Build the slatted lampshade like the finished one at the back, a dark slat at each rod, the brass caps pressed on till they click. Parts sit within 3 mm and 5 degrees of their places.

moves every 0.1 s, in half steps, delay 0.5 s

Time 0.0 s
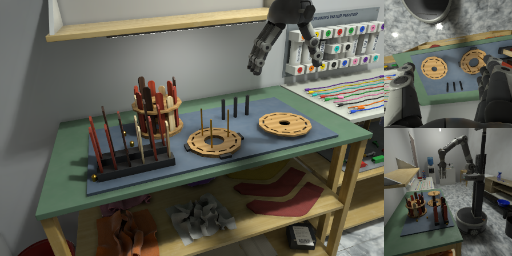C527 R562551442500600500400500491152t500408676i530590678m500590678r470590678e623441375

hold
B500500502
B500500507
B500500515
B500500523
R498500499 B500500530
B500500537
B500500544
B500500550
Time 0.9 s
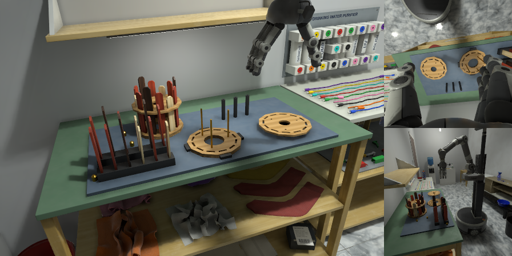C527 R561551441500600500401500489152t500408676i530590678m500590678r470590678e622441375

R499500499 B500500555
B500500560
B500500565
B500500569
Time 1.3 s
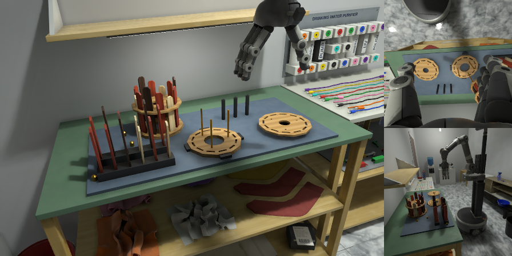C527 R550551433500600500402500479152t500408676i530590678m500590678r470590678e618442373

B500500573
B500500576
B500500578
R501498497 B500500580
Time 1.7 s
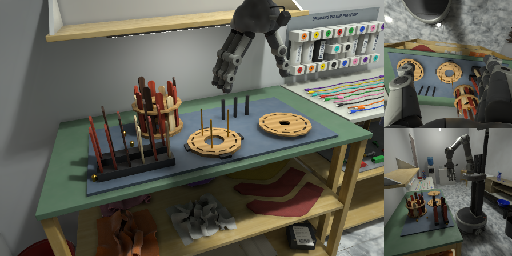C527 R533551415500600500407500462152t500408676i530590678m500590678r470590678e611442369

B500500581
R500500500 B500500582
B500500581
B500500580
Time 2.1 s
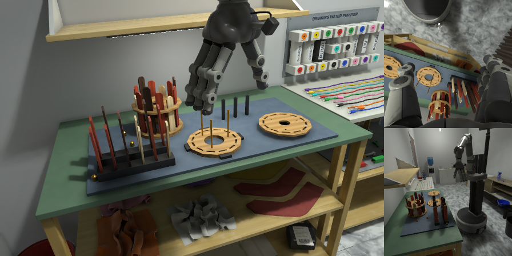C527 R516551388500600500419500442152t500408676i530590678m500590678r470590678e603442362

B500500578
B500500576
B500500573
B500500569
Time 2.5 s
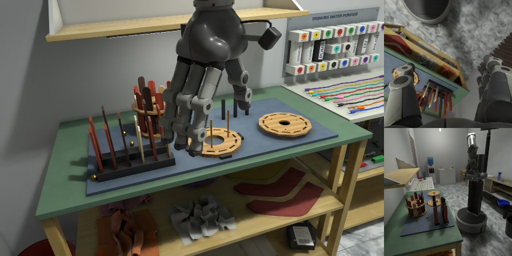C527 R505551355500600500436500423152t500408676i530590678m500590678r470590678e596442351

B500500564
B500500559
B500500555
B500500549
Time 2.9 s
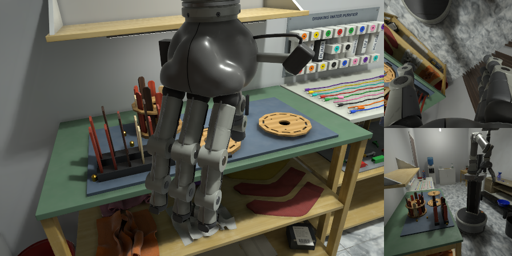C527 R503551322500600500456500410152t500408676i530590678m500590678r470590678e593442340

B500500543
R499500502 B500500536
B500500529
R501500503 B500500522
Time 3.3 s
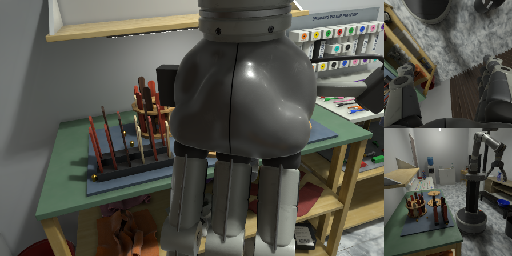C527 R508551296500600500474500403152t500408676i530590678m500590678r470590678e592442331

B500500514
R498498504 B500500507
B503500502
B512500500
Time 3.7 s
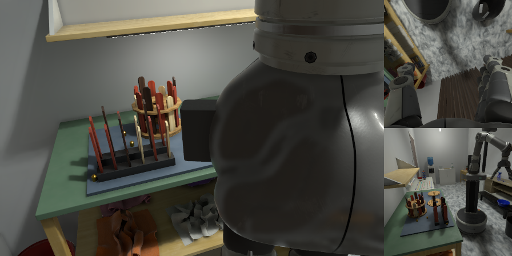C527 R513551279500600500487500401152t500408676i530590678m500590678r470590678e592442324

B525500499
B536500499
B546500500
B553500500
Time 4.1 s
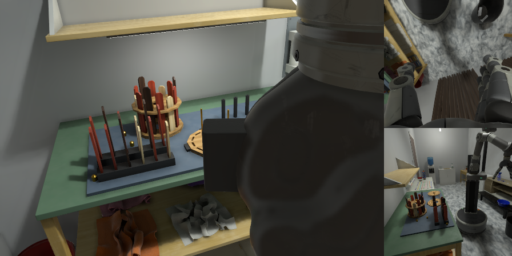C527 R515550275500600500491500400152t500408676i530590678m500590678r470590678e592441322

B559500500
B562500500
B563500500
B561500500
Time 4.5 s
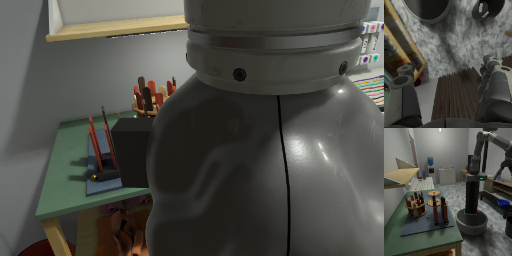C527 R502551277500600500491500400152t500408676i530590678m500590678r470590678e583441323

B556500500
B550500500
B542500501
B532500501
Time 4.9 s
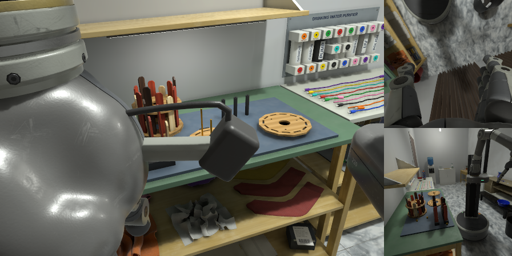C527 R476551279500600500491500400152t500408676i530590678m500590678r470590678e557441325

B520500500
B509500499
B501500495
B499500487
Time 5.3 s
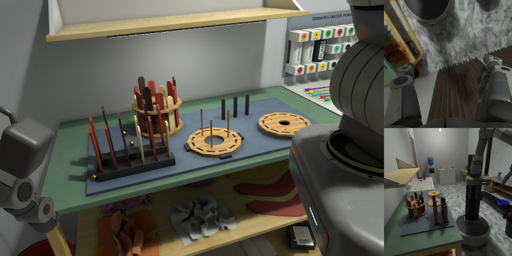C527 R452551281500600500491500400152t500408676i530590678m500590678r470590678e532442328

B500500476
B500500466
R498500504 B500500456
R501500503 B500500448
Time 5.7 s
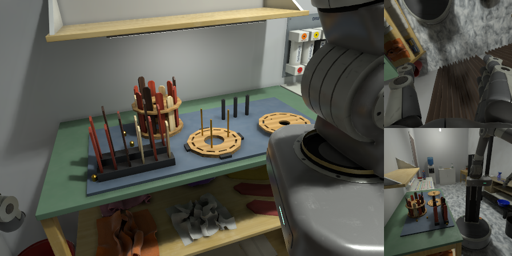C527 R444551282500600500490500400152t500408676i530590678m500590678r470590678e522442329

B500500441
B500500435
B500500430
R500498502 B500500427
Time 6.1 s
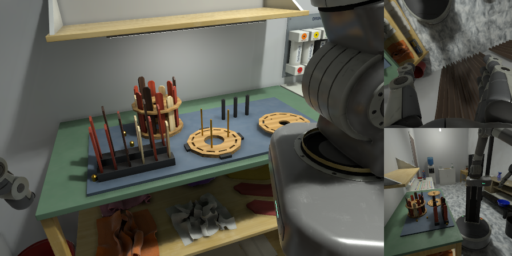C527 R440551293500600500482500402152t500408676i530590678m500590678r470590678e522441332

B500500424
B500500422
B500500422
B500500425
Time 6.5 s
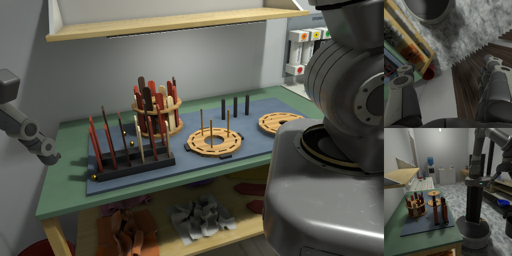C527 R434551318500600500464500407152t500408676i530590678m500590678r470590678e521441340

B500500428
B500500432
B500500438
B500500445
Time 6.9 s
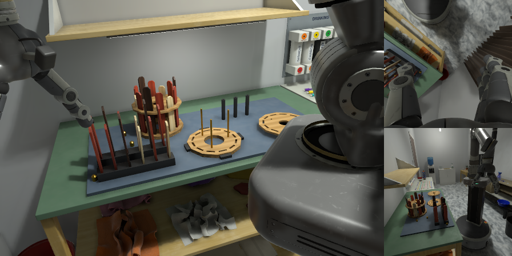C527 R433551351500600500443500418152t500408676i530590678m500590678r470590678e523442352

B500500453
B500500461
R499500498 B500500471
B500500481
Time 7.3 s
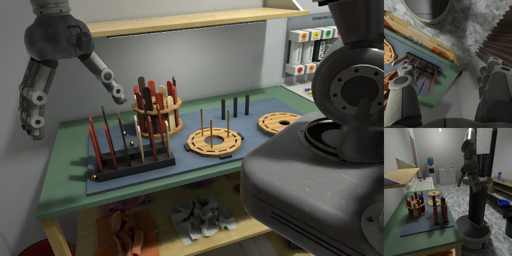C527 R440551380500600500426500433152t500408676i530590678m500590678r470590678e528442362

B500500491
R499500498
hold
hold
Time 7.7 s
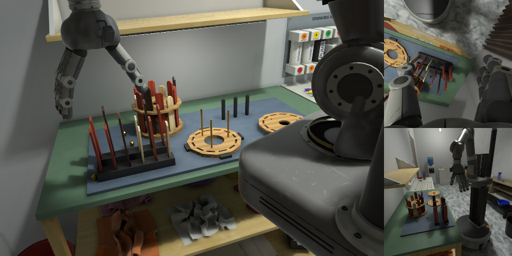C527 R447551398500600500418500443152t500408676i530590678m500590678r470590678e532441368

hold
E496499
E479492
E450481
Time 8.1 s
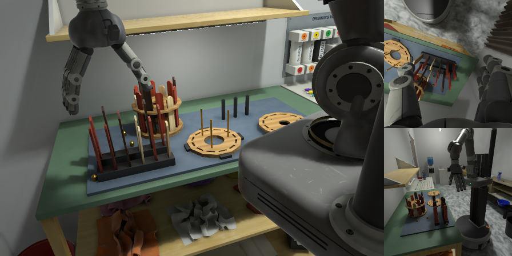C527 R448551401500600500416500445152t500408676i530590678m500590678r470590678e533442369

E416468
E387457
E369451
E365449
E374453
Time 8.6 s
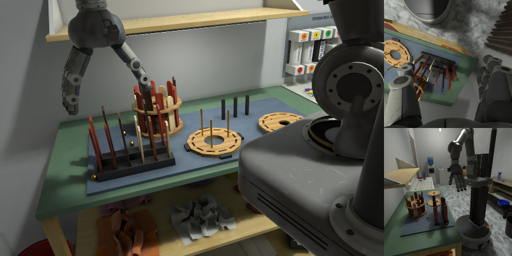C527 R448551400500600500416500445152t500408676i530590678m500590678r470590678e533442369

E397461
E430473
hold
hold
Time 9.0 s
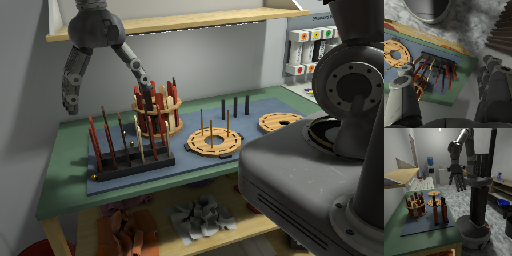C527 R448551400500600500416500445152t500408676i530590678m500590678r470590678e533442369

hold
hold
hold
hold
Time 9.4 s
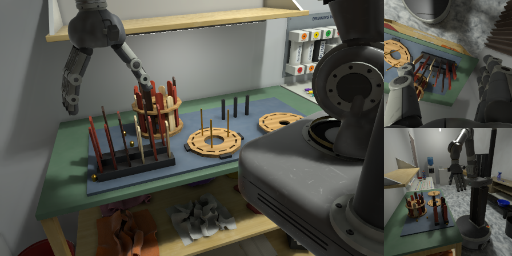C527 R448551400500600500416500445152t500408676i530590678m500590678r470590678e533442369

hold
Ri500502499r500502499
Ri500511495r500511495
Ri500517491r500517491
Ri500523487r500523487
Ri500521487r500521487
Ri500518487r500518487
Ri500511491
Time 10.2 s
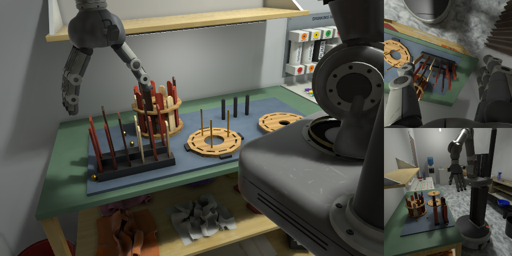C527 R448551400500600500416500445152t500408676i530590678m500590678r470590678e533442369

hold
Ri500504496r500505496
R505500507t500509500i500503497m500492500r500504496
R514502518502502502500t500512500m500488500r500503497
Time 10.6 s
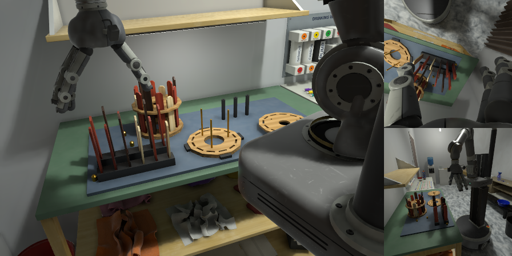C527 R448551400500600500416500445152t500407676i530614666m500590678r470614666e533442369

R528504538502506502500t500511500m500489500
R546504558504510502500t500509499m500490499
R558508573505512505500t500508499m500489499
R565508582505512505500t500507499m500489499
R566508586505512505500t500506500m500488500
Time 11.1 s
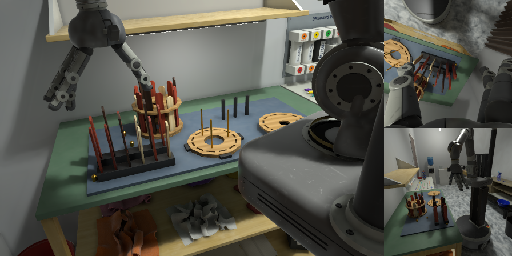C527 R449551401500600500416500445152t500409676i530622660m500588678r470624658e533441369

R564510586505514505500t500507500m500487500
R565512584508514503500t500508500m500487500
R565512584508514503500t500509500m500487500
R562512586508514503500t500509500m500487501
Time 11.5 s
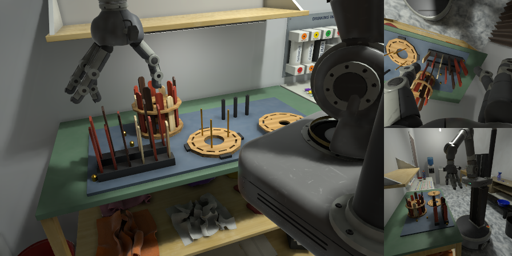C527 R458552413497600503413499451126t500423676i530621660m500572678r470624657e538440369

R562516586506514503500t500509500m500488501
R562518586506512503500t500509500m500488500
R562518586508512503500t500510500m500488500
R560520586508512503500t500510500m500487500
